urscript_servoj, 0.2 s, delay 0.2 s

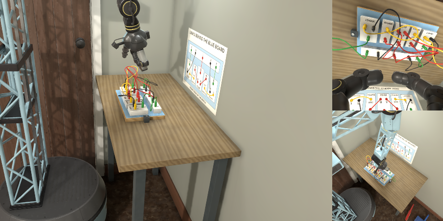R joints 34 59 4 134 -35 -23 -102, 463 -143 225, 24 18 -95, -24 96 12, 14, tips 0 -20 158, 30 125 157, 0 17 160, -30 125 157. Torso joints 906. Camera 265 -1342 616, 24 86 -44, 97 -23 8
servoj([0.5939, 1.0285, 0.0717, 2.3414, -0.6057, -0.4022, -1.7803])
rq_move(231)
set_thumb([0.000, -0.020, 0.158])
set_index([0.030, 0.125, 0.157])
set_middle([0.000, 0.017, 0.160])
set_ring([-0.030, 0.125, 0.157])
set_torso([0.906])

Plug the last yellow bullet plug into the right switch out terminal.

servoj([0.3639, 1.0359, 0.0443, 2.3145, 0.0003, -0.4446, -1.4887])
set_middle([0.000, 0.018, 0.160])
set_ring([-0.030, 0.124, 0.157])
set_torso([0.907])
